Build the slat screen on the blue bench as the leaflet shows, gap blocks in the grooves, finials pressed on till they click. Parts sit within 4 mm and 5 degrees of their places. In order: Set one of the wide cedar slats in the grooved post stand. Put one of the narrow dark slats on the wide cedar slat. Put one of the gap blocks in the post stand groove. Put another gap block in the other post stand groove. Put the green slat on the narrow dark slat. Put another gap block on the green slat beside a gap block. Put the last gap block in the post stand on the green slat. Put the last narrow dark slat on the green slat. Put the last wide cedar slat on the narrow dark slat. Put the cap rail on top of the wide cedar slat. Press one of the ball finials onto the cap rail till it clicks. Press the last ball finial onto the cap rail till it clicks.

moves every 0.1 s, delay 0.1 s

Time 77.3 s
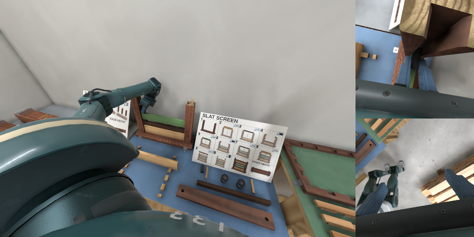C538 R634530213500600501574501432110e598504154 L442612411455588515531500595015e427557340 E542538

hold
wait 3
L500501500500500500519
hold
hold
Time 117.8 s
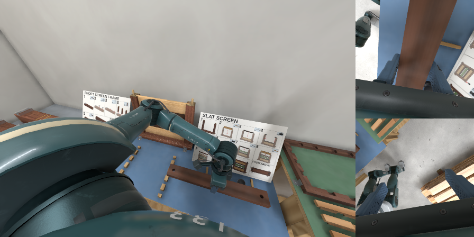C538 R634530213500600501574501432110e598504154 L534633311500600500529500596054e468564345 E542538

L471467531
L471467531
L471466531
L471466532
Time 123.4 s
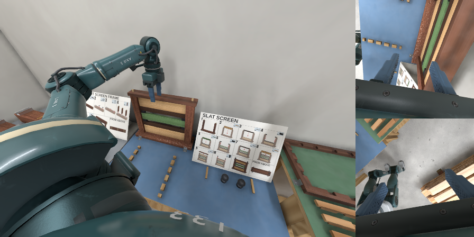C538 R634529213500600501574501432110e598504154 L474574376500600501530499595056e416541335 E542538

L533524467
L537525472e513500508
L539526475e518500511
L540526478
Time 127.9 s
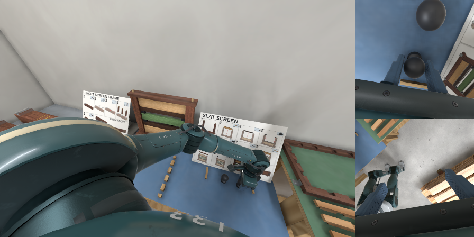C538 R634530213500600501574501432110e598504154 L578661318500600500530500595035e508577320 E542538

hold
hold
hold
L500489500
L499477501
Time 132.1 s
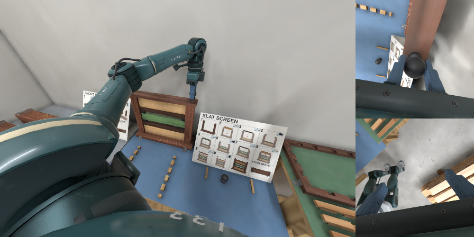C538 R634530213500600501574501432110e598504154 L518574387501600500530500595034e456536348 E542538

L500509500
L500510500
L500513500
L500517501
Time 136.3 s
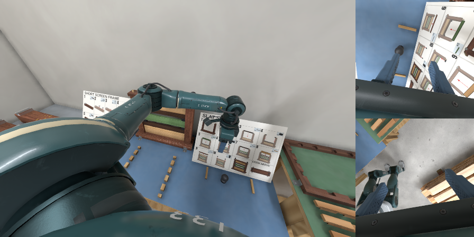C538 R634530213500600501574501432110e598504154 L551617337500600500530500595056e478556345 E542538

L517541474
L515541478
L511540484
L507537489
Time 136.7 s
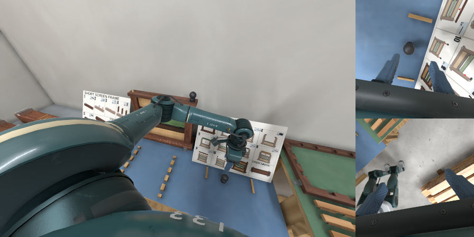C538 R634530213500600501574501432110e598504154 L558635326500600500530500595056e487565340 E542538

L504529493
L502520497
L501509499
hold
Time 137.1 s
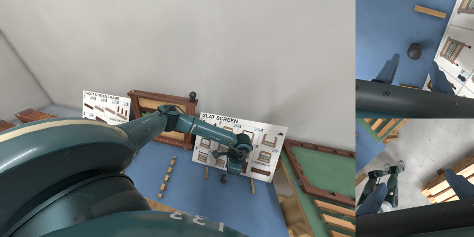C538 R634530213500600501574501432110e598504154 L559646324500600500530500595056e489570337 E542538

L500500500
hold
L500502500
L500509500
L500518500
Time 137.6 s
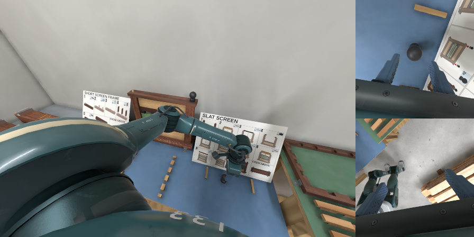C538 R634530213500600501574501432110e598504154 L559647324500600500530500595056e489571337 E542538

L499523500
L500523500
L500520500
L500516500
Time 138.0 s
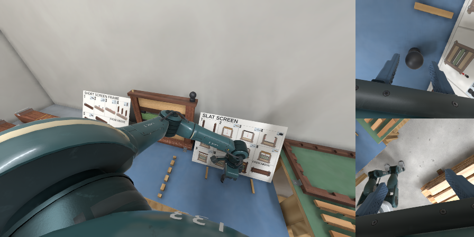C538 R634530213500600501574501432110e598504154 L559656324500600500530500595056e490575334 E542538

L500511499
L500506500
hold
hold
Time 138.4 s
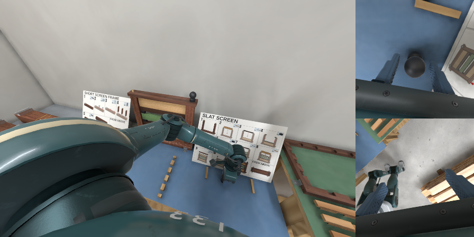C538 R634530213500600501574501432110e598504154 L559660324500600500530500595056e491577333 E542538

L500500500500500500460
L500500500500500500460
L500500500500500500460
L500500500500500500460
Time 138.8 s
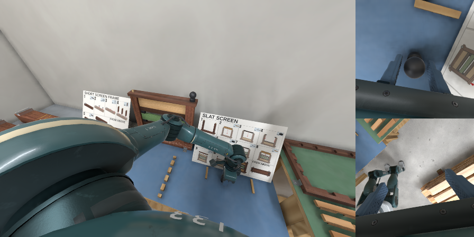C538 R634530213500600501574501432110e598504154 L559660324500600500530500595038e491577333 E542538

L500500500500500500462
hold
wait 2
L500489500
L499478501
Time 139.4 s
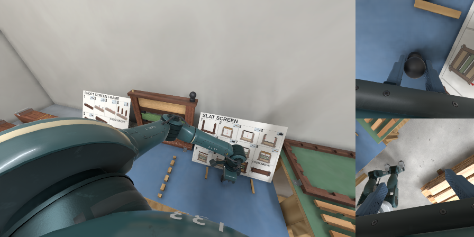C538 R634530213500600501574501432110e598504154 L559660324500600500530500595034e490576333 E542538

L496470503
L490467505
L482467511
L475470516
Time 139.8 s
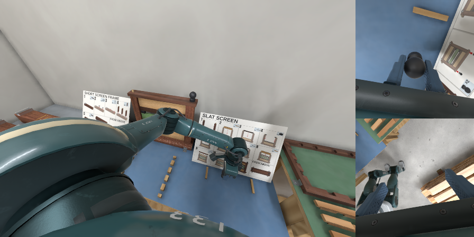C538 R634530213500600501574501432110e598504154 L556647326501600500530499595034e484569339 E542538

L470472519
L467472521
L464472522
L461473523
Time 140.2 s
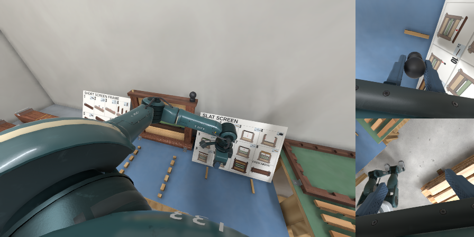C538 R634530213500600501574501432110e598504154 L543634334501600500530500595034e468562345 E542538

L461473524
L461473524
L460473525
L460473525
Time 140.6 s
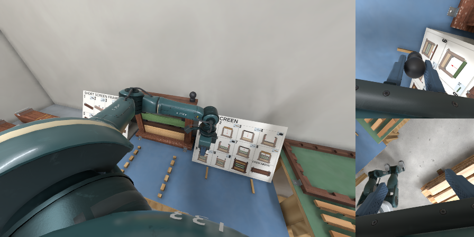C538 R634530213500600501574501432110e598504154 L526622345501600500530500595034e449555347 E542538

L460473524e460483494
L460473524e463483492
L460473525
L461473525
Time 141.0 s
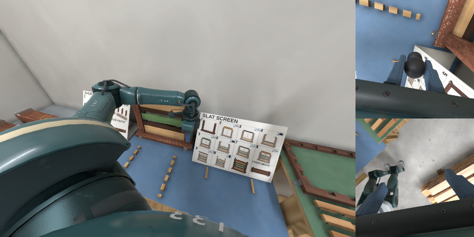C538 R634530213500600501574501432110e598504154 L508611355501600500530500595034e432548343 E542538

L460473525
L460473524
L460473524
L460472525
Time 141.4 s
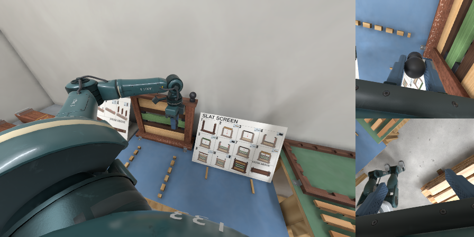C538 R634530213500600501574501432110e598504154 L491599366501600500530500595034e420545337 E542538

L460473525
L460473525
L460473525
L461473524
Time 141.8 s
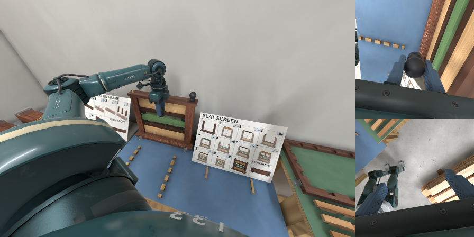C538 R634530213500600501574501432110e598504154 L473587377501600500530500595034e413543333 E542538

L461473525
L460474526
L460476528
L461479530
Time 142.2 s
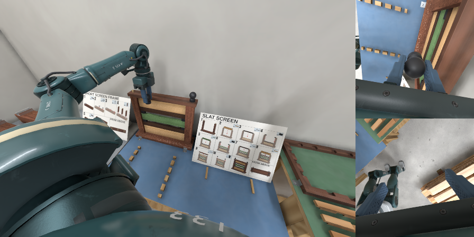C538 R634530213500600501574501432110e598504154 L456575388501600500530500595034e412541332 E542538

L463485534
L465490538
L469496539e526489516
L474501537
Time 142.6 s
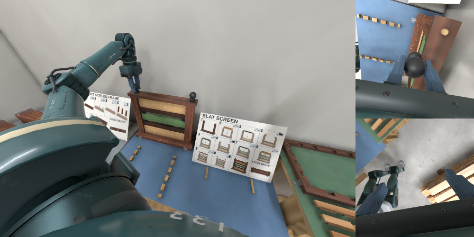C538 R634530213500600501574501432110e598504154 L440569403501600499530501595034e420538337 E542538

L482502529
L489503520
L494502511
hold
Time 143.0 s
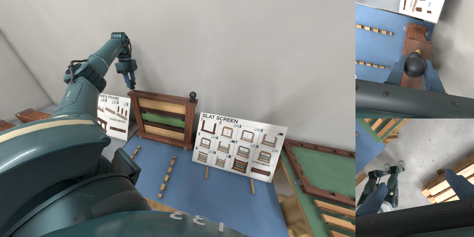C538 R634530213500600501574501432110e598504154 L432570414501600499530500595034e430534342 E542538

hold
hold
L501504500
L501508500
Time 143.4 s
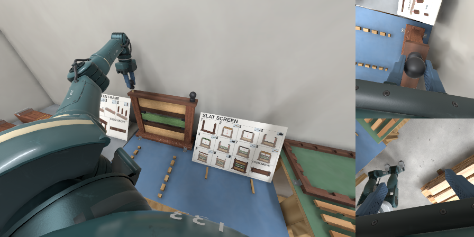C538 R634530213500600501574501432110e598504154 L432570414500600500530500595034e430535342 E542538

L501509500
L501507500
L500507500
L500508500
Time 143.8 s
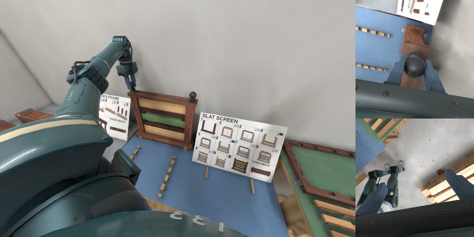C538 R634530213500600501574501432110e598504154 L432574414500600500530500595034e429537341 E542538

L500509500
L500510500
L500513500
L500516500
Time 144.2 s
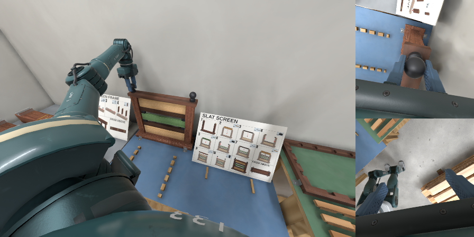C538 R634530213500600501574501432110e598504154 L432576415500600501530499595034e428538342 E542538

L500516501
hold
L499510500
L499505500
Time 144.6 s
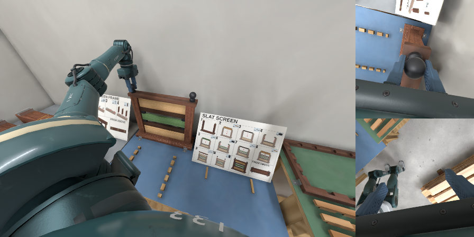C538 R634530213500600501574501432110e598504154 L432576415501600502530498595034e427538342 E542538

L499500500
L500495500
L500494500
hold
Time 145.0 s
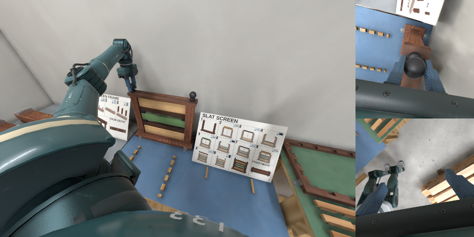C538 R634530213500600501574501432110e598504153 L432576414501600500530499595034e428537341 E542538

hold
L500497500
L500500500500500500519
hold
hold
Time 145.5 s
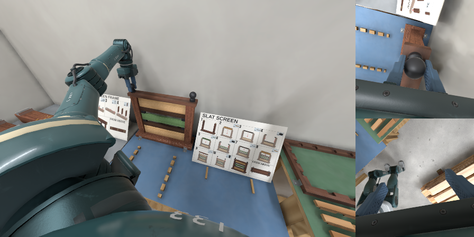C538 R634530213500600501574501432110e598504154 L432576414501600501530499595044e428538341 E542538

hold
L500498500500500500527
L500489500
L501478499
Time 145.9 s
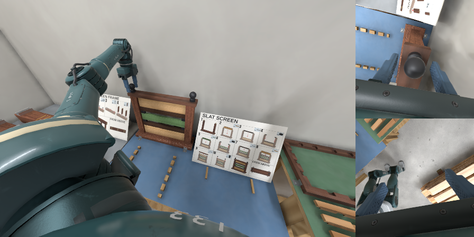C538 R634530213500600501574501432110e598504154 L432574414501600501530499595071e429537341 E542538

L506471491
L510469482
L514477472
L518487464
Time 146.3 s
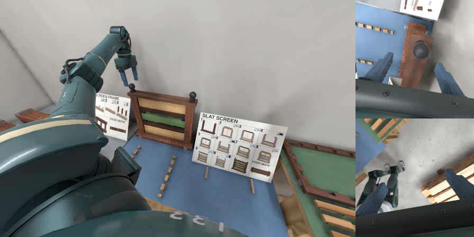C538 R634530213500600501574501432110e598504154 L437562407501600501530499595080e423535339 E542538

L519495461
L519497463e476502483
L515498470e482497486
L511499479e489498491
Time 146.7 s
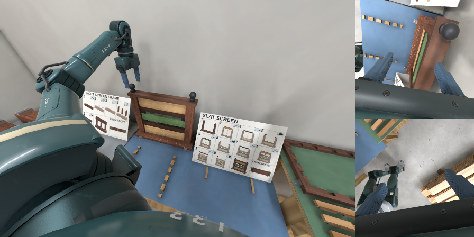C538 R634530213500600501574501432110e598504154 L444560392500600501530499595080e412537332 E542538

L506500489
hold
hold
hold
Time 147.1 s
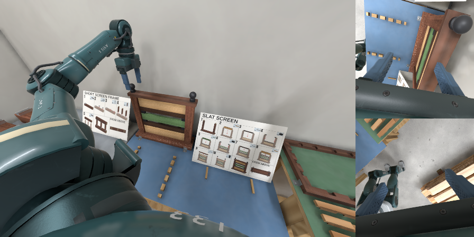C538 R634530213500600501574501432110e598504154 L445560389501600500530499595080e411537331 E542538

hold
hold
hold
hold
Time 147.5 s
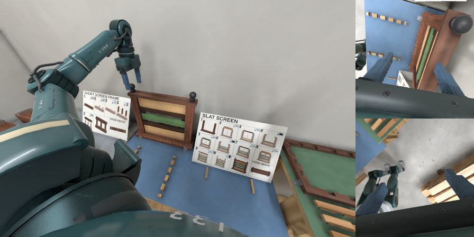C538 R634530213500600501574501432110e598504154 L445560389501600500530500595080e411537331 E542538

hold
hold
hold
hold
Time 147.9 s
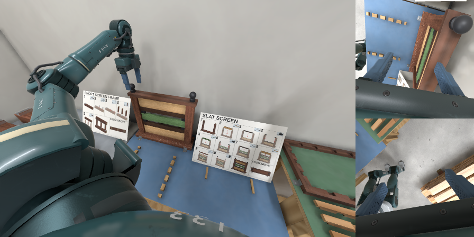C538 R634530213500600501574501432110e598504154 L445560389501600500530500595080e411537331 E542538

done
